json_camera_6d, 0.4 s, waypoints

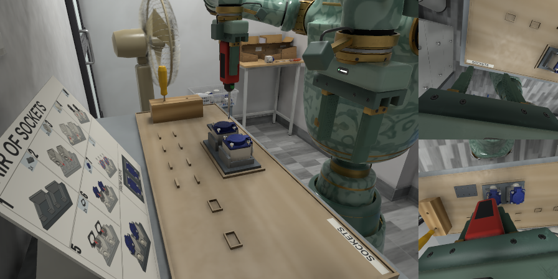R 52 -191 736, 1 90 44, 43 40 -81, 42. L 194 4 400, 1 89 46, -31 -43 85, 62. Base. Camera 1236, -2 -90 -44
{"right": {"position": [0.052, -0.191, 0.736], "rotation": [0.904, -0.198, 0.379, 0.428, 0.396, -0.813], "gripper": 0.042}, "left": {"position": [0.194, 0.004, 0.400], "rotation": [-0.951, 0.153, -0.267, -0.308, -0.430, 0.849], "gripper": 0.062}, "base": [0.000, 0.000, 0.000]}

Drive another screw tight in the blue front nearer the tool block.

{"right": {"position": [0.023, -0.189, 0.726], "rotation": [0.939, -0.161, 0.303, 0.343, 0.413, -0.844], "gripper": 0.032}, "left": {"position": [0.194, 0.004, 0.401], "rotation": [-0.951, 0.153, -0.268, -0.308, -0.430, 0.849], "gripper": 0.062}, "base": [0.000, 0.000, 0.000]}
